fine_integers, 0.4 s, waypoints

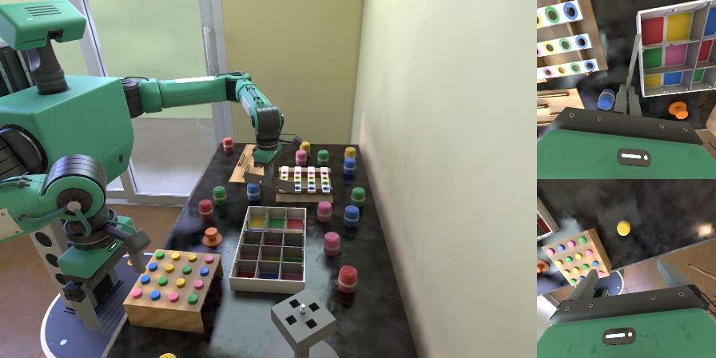R 509 -415 241, 0 0 -100, 0 -100 0, 110. L 599 178 121, 0 0 -100, -14 -99 0, 2. Base. Camera 873 -715 684, -25 82 -51, 96 28 -4
50884,-41506,24057,-31411,-2,29,11000,59910,17769,12072,-31286,2279,10,204,0,0,0

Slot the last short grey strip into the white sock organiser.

50903,-41545,24034,-31411,-4,39,11000,63807,9343,11288,-31350,-2539,-59,5,-2,2,-2
